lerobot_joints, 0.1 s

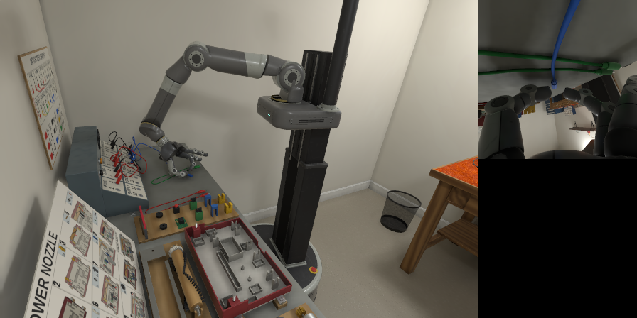R joints 9 76 -8 75 -5 88 85, 484 -53 22, -60 37 -71, -68 -71 21, 20, tips 0 -22 158, 30 124 158, 0 21 160, -30 125 157. Torso joints 920. Base. Camera 570 1034 609, -26 -87 -43, -96 26 6
{"j1.pos": 9.4, "j2.pos": 76.0, "j3.pos": -7.9, "j4.pos": 75.4, "j5.pos": -5.5, "j6.pos": 88.3, "j7.pos": 84.6, "grip.pos": 13, "thumb_x.pos": 0.0, "thumb_y.pos": -22.4, "thumb_z.pos": 158.0, "index_x.pos": 30.3, "index_y.pos": 123.8, "index_z.pos": 157.9, "middle_x.pos": 0.0, "middle_y.pos": 20.5, "middle_z.pos": 160.0, "ring_x.pos": -30.3, "ring_y.pos": 124.7, "ring_z.pos": 156.9, "t1.pos": 920.3, "forward.pos": 0.0, "left.pos": 0.0, "turn_left.pos": 0.0}

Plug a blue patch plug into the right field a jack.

{"j1.pos": 9.5, "j2.pos": 77.4, "j3.pos": -7.9, "j4.pos": 74.4, "j5.pos": -4.9, "j6.pos": 87.4, "j7.pos": 84.7, "grip.pos": 13, "thumb_x.pos": 0.0, "thumb_y.pos": -22.3, "thumb_z.pos": 158.1, "index_x.pos": 30.3, "index_y.pos": 125.1, "index_z.pos": 156.9, "middle_x.pos": 0.0, "middle_y.pos": 20.4, "middle_z.pos": 160.1, "ring_x.pos": -30.3, "ring_y.pos": 124.8, "ring_z.pos": 156.8, "t1.pos": 920.3, "forward.pos": 0.2, "left.pos": 0.0, "turn_left.pos": 0.0}
